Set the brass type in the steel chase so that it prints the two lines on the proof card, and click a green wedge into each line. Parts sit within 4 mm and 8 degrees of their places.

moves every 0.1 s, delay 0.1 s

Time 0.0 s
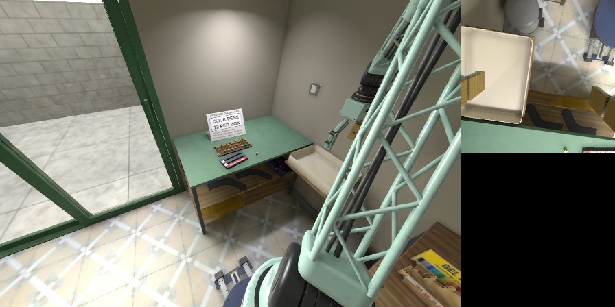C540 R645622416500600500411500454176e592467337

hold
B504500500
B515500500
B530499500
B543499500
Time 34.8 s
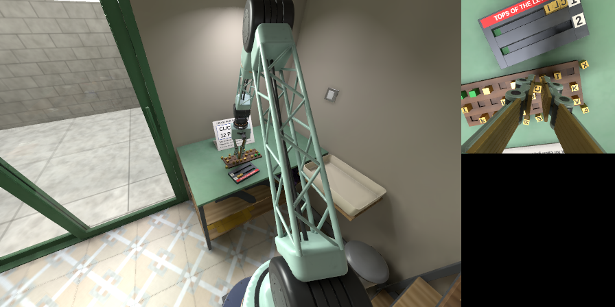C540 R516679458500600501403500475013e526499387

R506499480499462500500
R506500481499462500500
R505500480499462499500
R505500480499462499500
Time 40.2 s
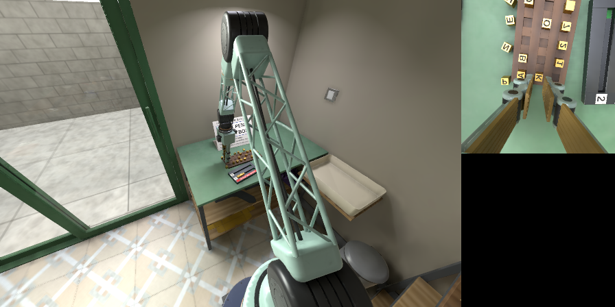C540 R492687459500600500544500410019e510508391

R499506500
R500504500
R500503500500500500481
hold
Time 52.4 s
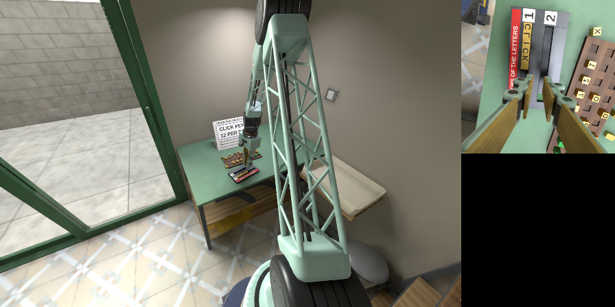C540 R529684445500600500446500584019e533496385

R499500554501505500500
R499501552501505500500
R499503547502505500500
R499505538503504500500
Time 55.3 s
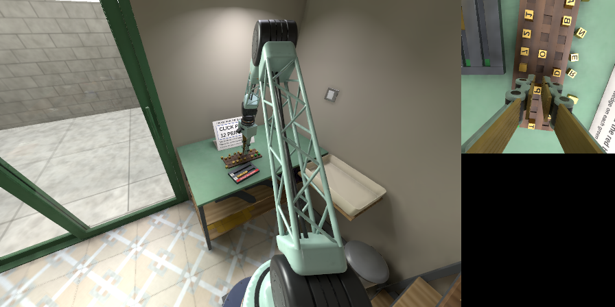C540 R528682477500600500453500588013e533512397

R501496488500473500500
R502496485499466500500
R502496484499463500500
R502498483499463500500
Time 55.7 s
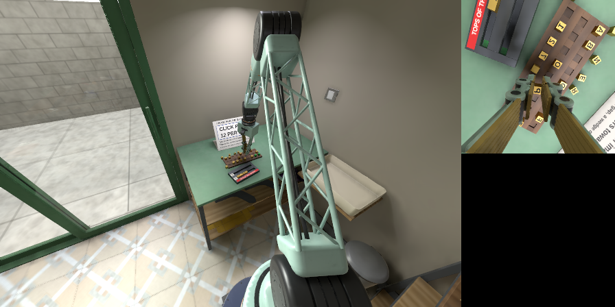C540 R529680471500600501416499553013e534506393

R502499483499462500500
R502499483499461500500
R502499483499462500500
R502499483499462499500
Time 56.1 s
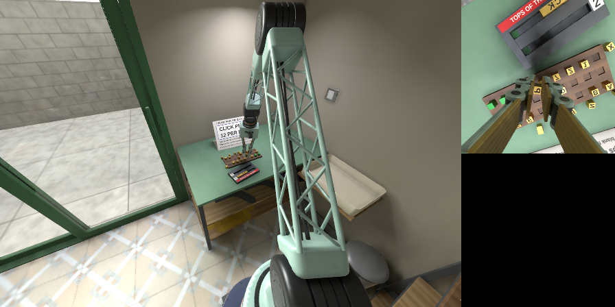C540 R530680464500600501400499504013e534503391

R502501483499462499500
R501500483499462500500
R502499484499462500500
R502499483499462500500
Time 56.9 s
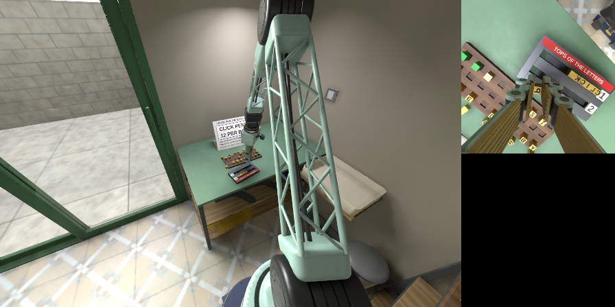C540 R531680449500600500459500409013e535496386

R502500483499461500500
R501502483499462500500
R501504483499463500500
R502505484500463500500
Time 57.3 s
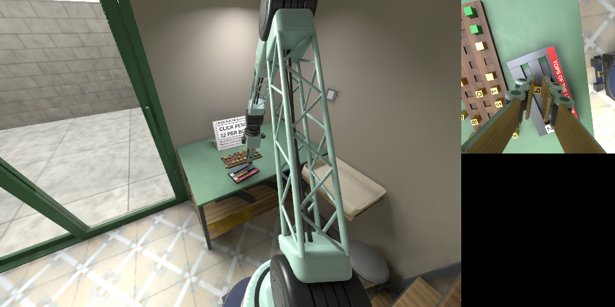C540 R532681441500600500518500402013e535494383

R502506487500470500500
R501506490499479500500
R501508495499488500500
R500510498
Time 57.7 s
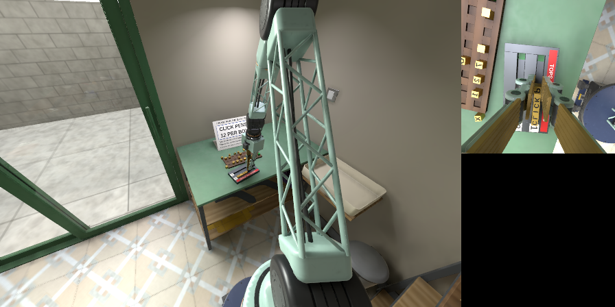C540 R533683436500600500556500417013e536493383

R500507500
hold
hold
hold
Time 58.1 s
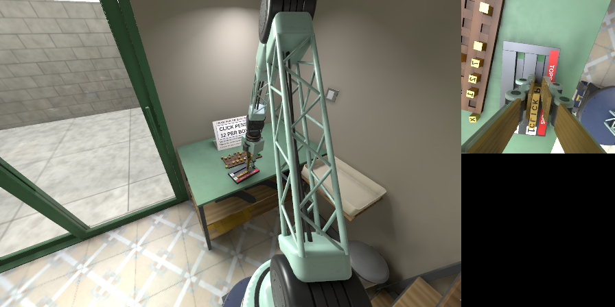C540 R533686436500600500557500418013e536495385

hold
R500502500
R500504500
R500505501
R500505500
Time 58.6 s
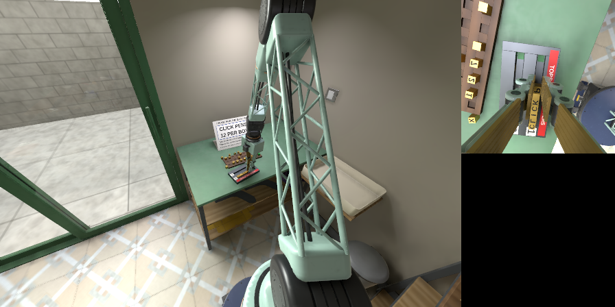C540 R533687436500600500557500418013e536496385

R500505500501499500500
R500505500
R499504499500500500500
R497504498499500500510
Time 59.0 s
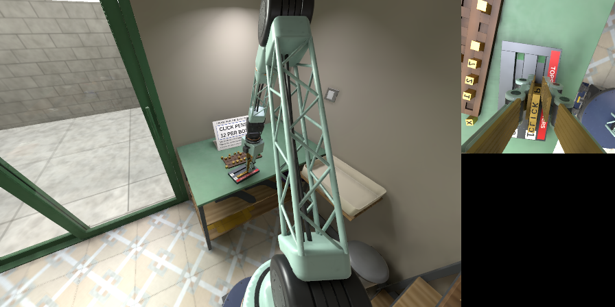C540 R533689436500600501558500418013e536497386

R498502498500500500506
hold
hold
hold
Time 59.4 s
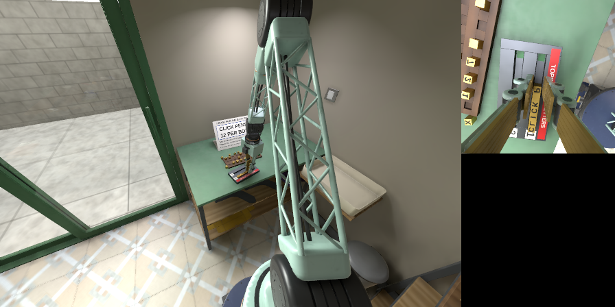C540 R532690436500600500558500418019e535498387

hold
R500495500
R500490502
R500486512500501500500
R500487526499502500500
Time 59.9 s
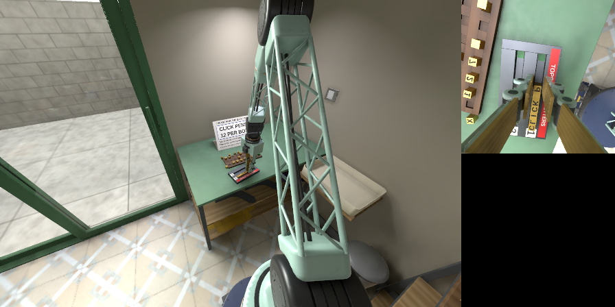C540 R532688436500600501558501418019e535496386

R500491541499503500500
R499497553500505500500
R499500562500505500500
R500501566501505500500
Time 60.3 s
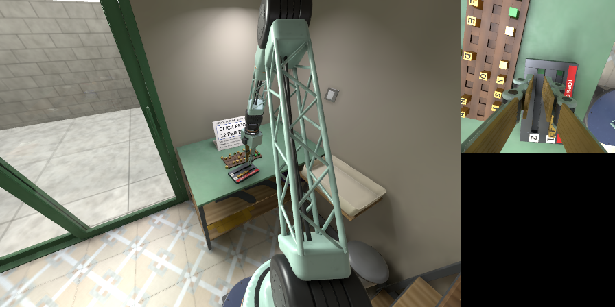C540 R532683456500600499552499415019e535504392

R500501563502505500500
R500503557503505500500
R499506546503504500500
R500508532503503500500
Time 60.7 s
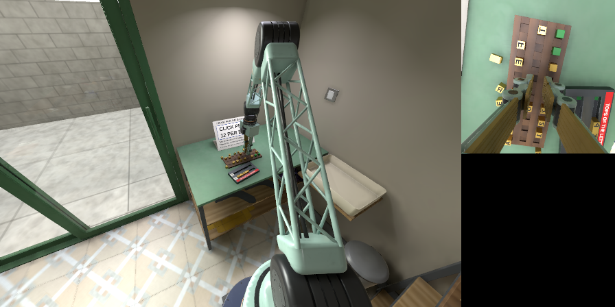C540 R532684480500600498547498412019e536515399

R500506517
hold
hold
hold
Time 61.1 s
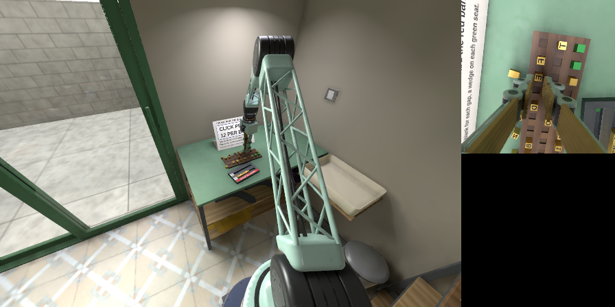C540 R532686488500600498544499410019e536521403

R499504500
R499508500
R500509500
R501506500
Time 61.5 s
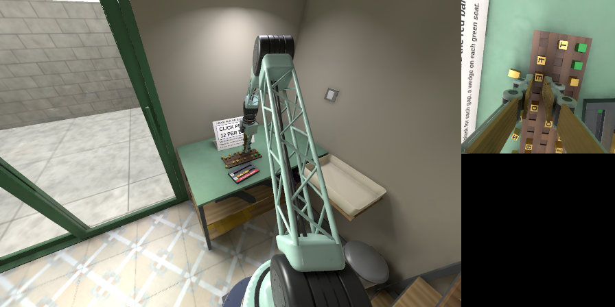C540 R531688488500600500544500410019e535521403

R500504500
R500503500500500500481
hold
hold
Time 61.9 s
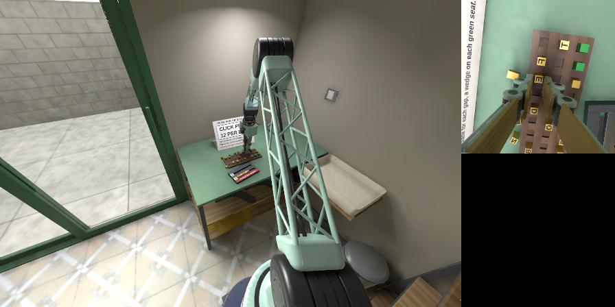C540 R532690488500600500544500410019e536523404

hold
R500499500
R500495500
R500490500
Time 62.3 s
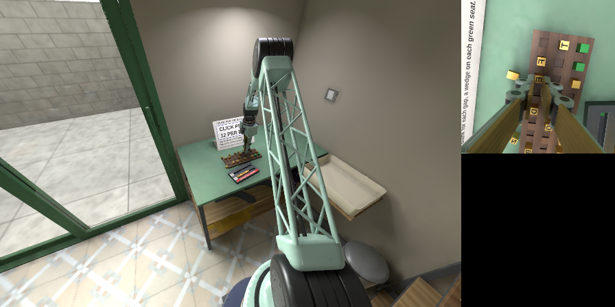C540 R532690488500600500544500410013e536523404

R500484500
R500481500500502500500
R500485495499508500500
R500492490499516500500
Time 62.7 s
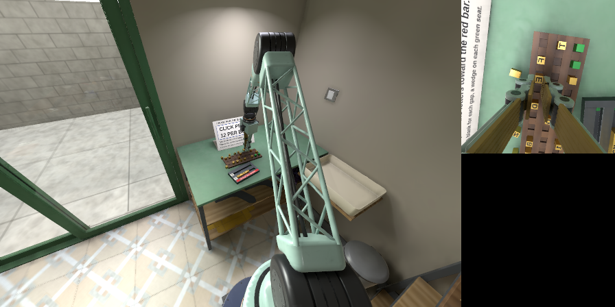C540 R532683488500600501543501410013e536518402

R501495485500527500500
R502495479500535500500
R502497477499538500500
R502498477499538500500
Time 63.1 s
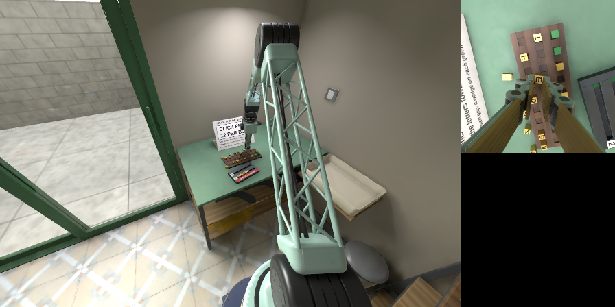C540 R532681482500600501506501400013e536512398

R502499477498539500500
R502499477499539500500
R502499477499539500500
R501499477499538500500
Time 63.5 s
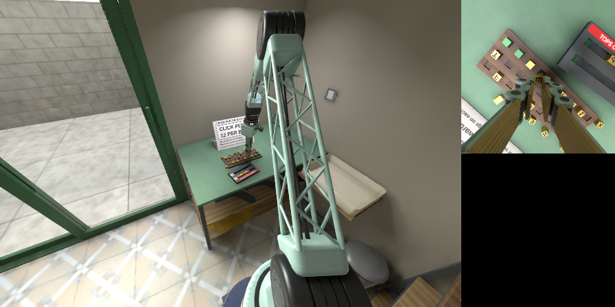C540 R533680471500600501448501415013e536506393

R501501477498538500500
R502500477498539500500
R502500477499539500500
R502500477499539500500
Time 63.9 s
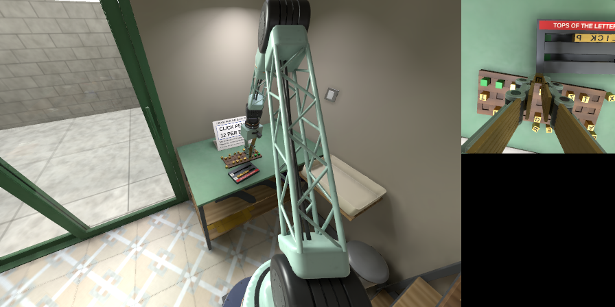C540 R534680461500600501409501460013e537501390

R502499477499539500500
R502500477499539500500
R501501477499539500500
R501502477499539500500
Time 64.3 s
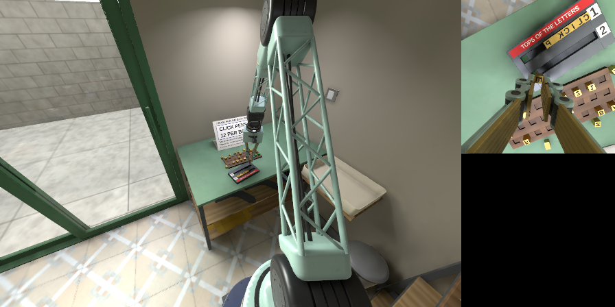C540 R535680450500600501404500527013e537496385

R502503477499538501500
R502505479499535501500
R501507484499528500500
R501508489499519500500
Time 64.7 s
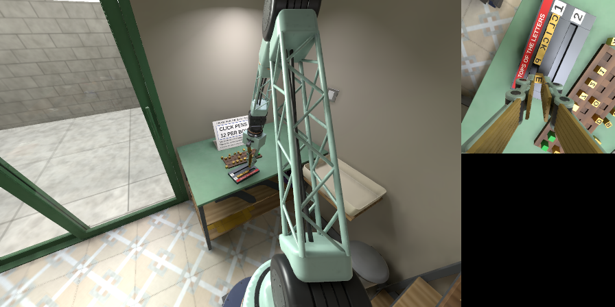C540 R535682441500600501429499570013e538494383

R501509495499509500500
R500509498
hold
R500501500
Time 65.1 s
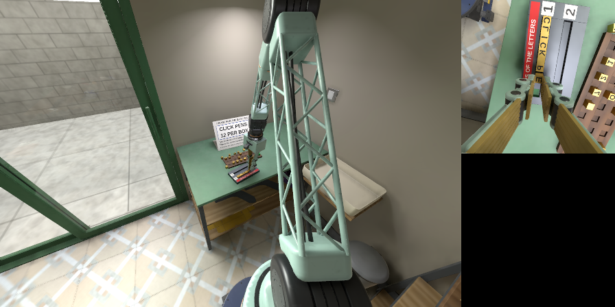C540 R536686438500600500443500582013e538496385

hold
hold
R500501500
R500503500
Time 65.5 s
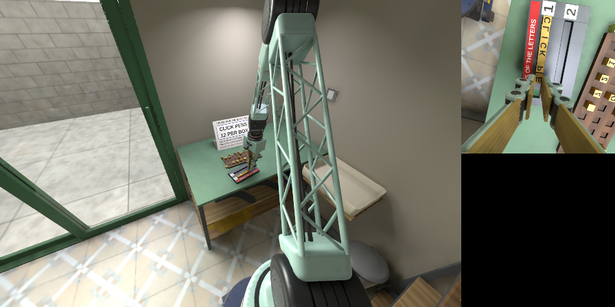C540 R536686438500600500442500582013e538496385

R500504501
R500505501
R500505500
R500505499
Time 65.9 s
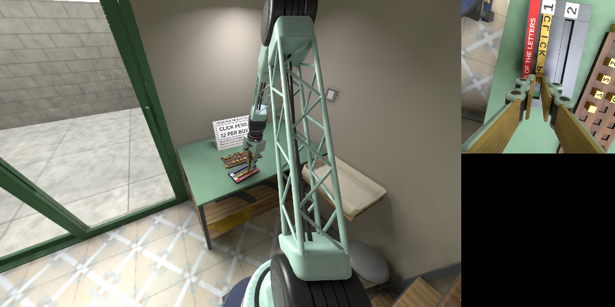C540 R536688438500600500442500582013e538497386

R499505499
R498504499
R498503499500500500510
R499501499500500500506
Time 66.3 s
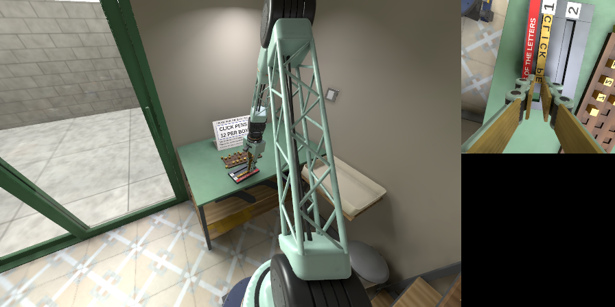C540 R535690438500600500442500582013e537498387

hold
hold
hold
hold
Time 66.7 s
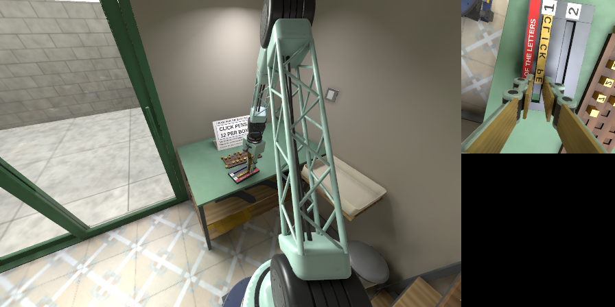C540 R535690438500600500442500582019e537498387

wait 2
R500496500
R499491501
R493487507500495500500
R486488516500489500500
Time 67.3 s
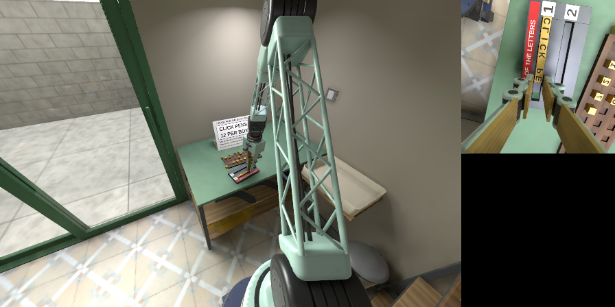C540 R535687438500600500442500581019e537497386

R478491525500482500500
R471495533500476500500
R466498538500473500500
R464500540501471500500
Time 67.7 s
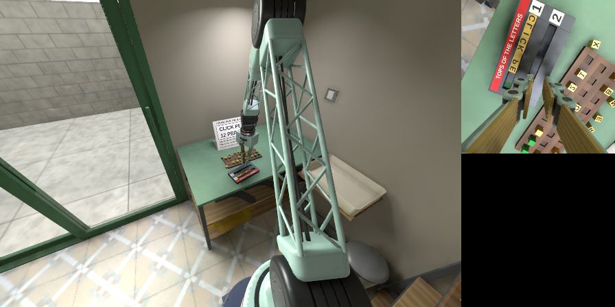C540 R524683450500600499420500560019e531498387

R463501541501470500500
R464501540501471501500
R466502539501472501500
R469503535502475501500
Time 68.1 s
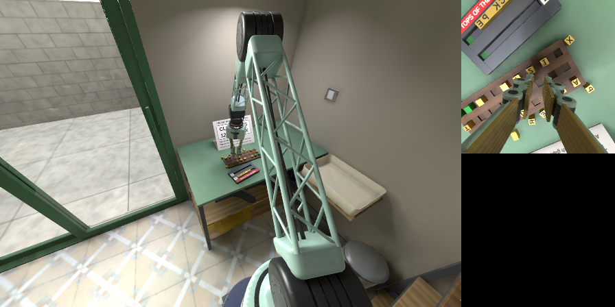C540 R506684470501600498401501513019e519511395

R475506528502481502500
R483507520502486502500
R492505510503493501500
R497501502503498501500
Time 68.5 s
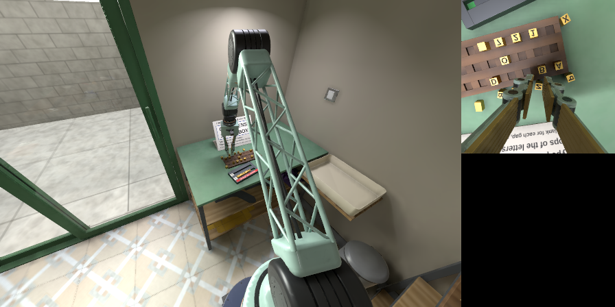C540 R498686479501600498400501491019e514517398

hold
hold
hold
hold
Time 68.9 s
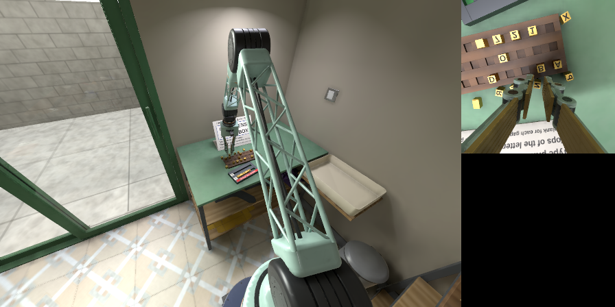C540 R498686479500600500400500490019e514517398

R501500501
hold
hold
hold
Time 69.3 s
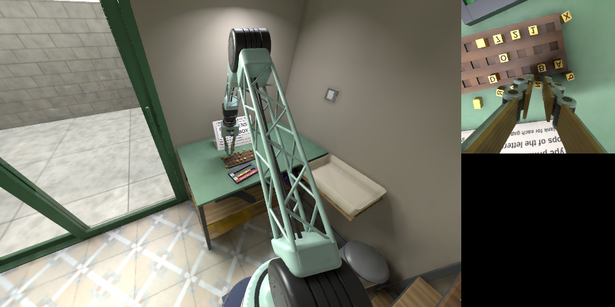C540 R498686479500600500400500490019e515517398

R500505500
R500510500
R500512500
R500510500
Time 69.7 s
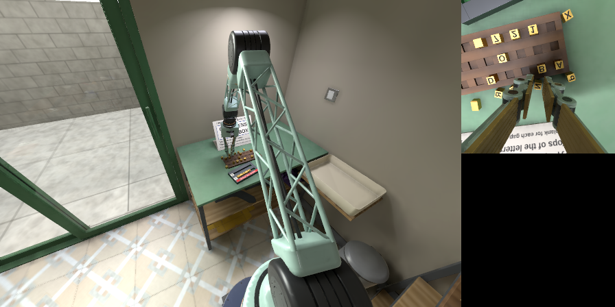C540 R498689479500600500400500490019e514518399

R500507500
R500504500500500500481
hold
hold
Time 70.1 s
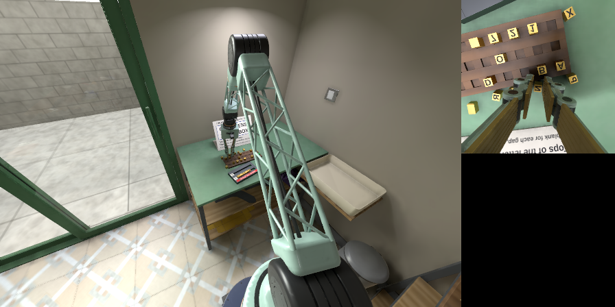C540 R498691479500600500400500490019e514520400

hold
hold
hold
R500499500
R500495500
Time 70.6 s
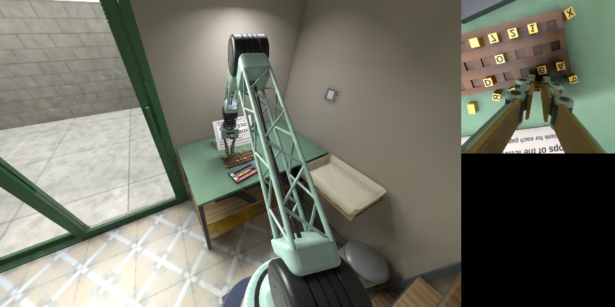C540 R498691479500600500400500490013e514520400

R500490500
R500484500
R501481499499499500500
R505482495499493500500
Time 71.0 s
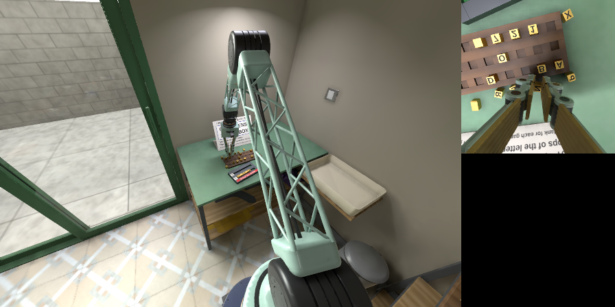C540 R498687479500600501400500490013e514517398

R510486490499485500500
R517490484500475500500
R522492479500468500500
R524495476499465500500
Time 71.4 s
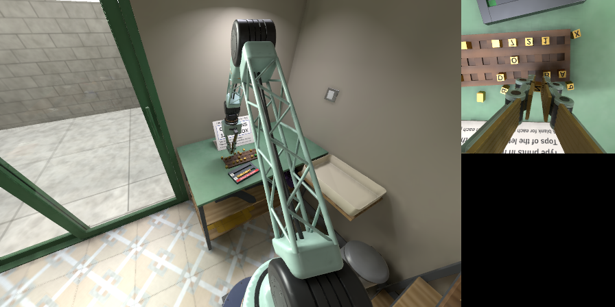C540 R503681475500600501405500467013e518510394

R525498476499464499500
R525500476498464499500
R524500476498464499500
R524500477499464499500
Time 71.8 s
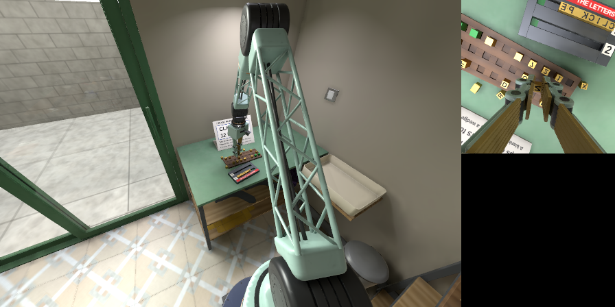C540 R513679464499600501437500423013e524503390

R524500476499464499500
R524499477499465499500
R524499477499465499500
R524500476499464499500
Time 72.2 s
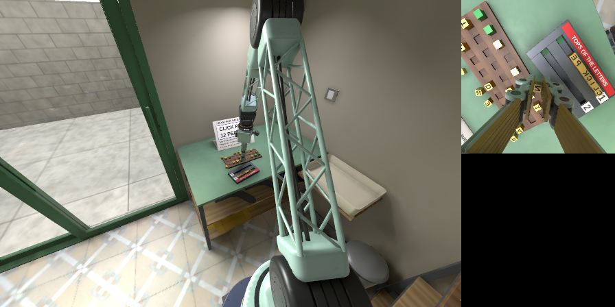C540 R524679454499600501487501401013e531498386

R524503477499465499500
R523505478499466499500
R519507482499472499500
R513508487499480499500
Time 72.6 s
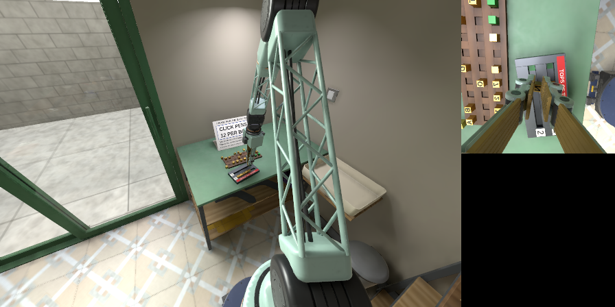C540 R535681444500600501541501409013e537494384

R507510492499489499500
R503510498
R500507500
hold
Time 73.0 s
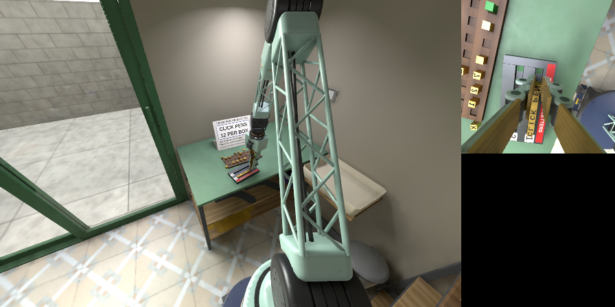C540 R539685440500600500558500418013e540496385

hold
hold
hold
R500501500
R500504500
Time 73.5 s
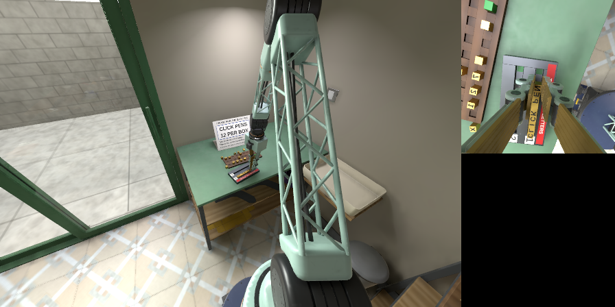C540 R538685440500600500558500418013e539496385

R500505500
R500505500
R499505499
R499506499
